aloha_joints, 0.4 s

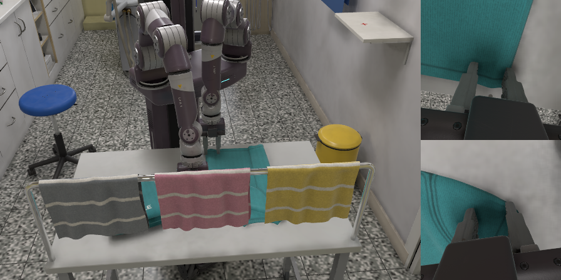R joints 11 23 63 71 -62 7 80, 476 -294 818, 29 -17 -94, -51 -86 0, 40. L joints -53 49 11 115 -69 2 91, 283 -89 816, 8 -5 -100, -51 -86 0, 35. Torso joints 724. Base. Camera 1277 -783 1696, -68 47 -57, 57 82 -1
[-0.918, 0.848, 0.187, 2.004, -1.196, 0.040, 1.580, 0.37, 0.187, 0.409, 1.108, 1.240, -1.077, 0.128, 1.402, 0.42, 0.724, 0.000, 0.000, 0.000]

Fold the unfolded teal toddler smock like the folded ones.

[-0.909, 0.835, 0.220, 1.985, -1.207, 0.040, 1.582, 0.28, 0.176, 0.414, 1.114, 1.226, -1.074, 0.133, 1.409, 0.30, 0.724, 0.000, 0.000, 0.000]
